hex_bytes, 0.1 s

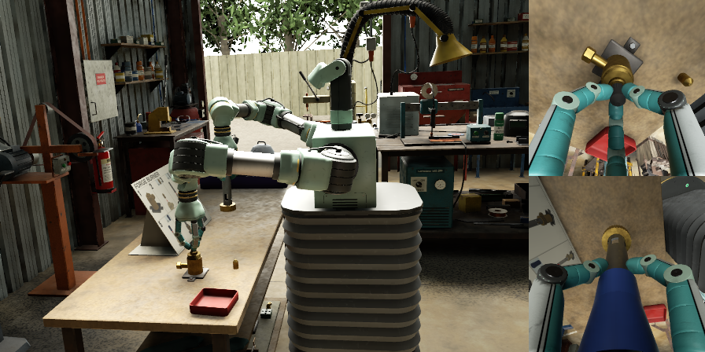R -159 389 1731, 0 100 0, 57 -1 -82, 24, tips 0 -19 144, 17 10 144, -17 10 144. L -256 551 1482, 1 100 0, 57 0 82, 11, tips 0 15 146, 11 -7 146, -10 -7 146. Base. Camera 653, -1 22 97, 100 5 0

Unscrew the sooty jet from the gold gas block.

800800800800800800EF48008008008008008008008008007FF7FB7F980E7FC56BFFF800800800800800800800800800800800800
